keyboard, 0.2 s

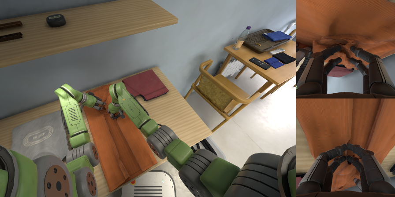R -207 714 381, -26 97 1, -82 -21 -53, 0, tips 18 -2 146, 18 8 148, -18 9 148, -18 -7 148. L -316 694 452, 28 89 36, -79 1 61, 21, tips 18 18 147, 18 -18 146, -18 -18 146, -18 18 147. Base. Head 0 54. Camera 745, 0 81 58, 100 0 0

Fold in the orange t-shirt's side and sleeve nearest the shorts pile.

L> f4 w1
